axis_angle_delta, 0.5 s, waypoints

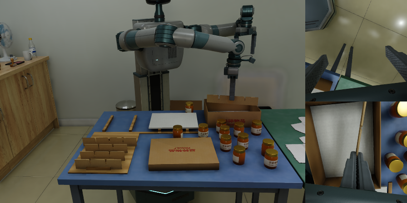R 596 134 134, 0 0 -100, 72 -69 0, 2. L 292 486 278, 0 0 -100, -2 100 0, 128. Base. Camera 1588 -747 603, -86 38 -35, 42 91 -5

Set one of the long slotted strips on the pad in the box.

right position: 0.0 0.4 -3.2; rotation: 0.05 -0.09 0.99 3.6; gripper: 0.0
left position: 0.0 0.0 0.0
base: 0.0 0.0 0.0
